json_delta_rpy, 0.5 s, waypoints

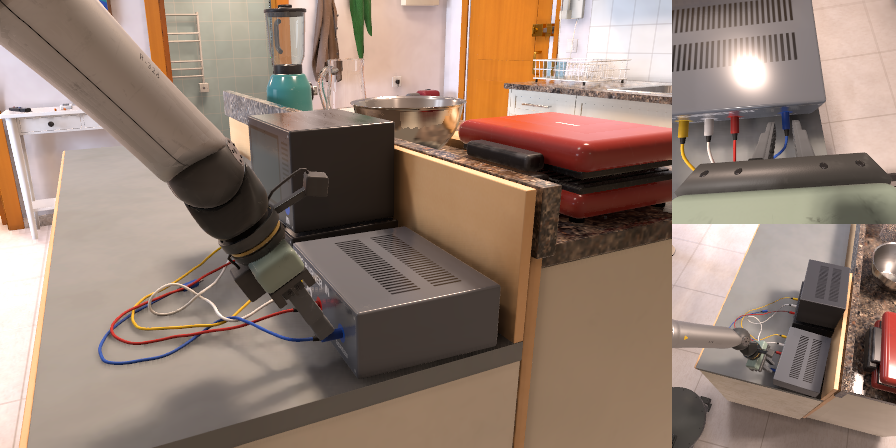R 291 -558 57, -3 -50 -87, -100 6 0, 23. Base. Camera -258 -346 370, 87 -38 -31, -41 -91 -2

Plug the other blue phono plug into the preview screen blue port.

{"arm": {"position": {"x": 113.8, "y": 70.0, "z": 30.9}, "rotation": {"roll": -8.5, "pitch": -0.7, "yaw": 12.5}, "grip": 0.28}}
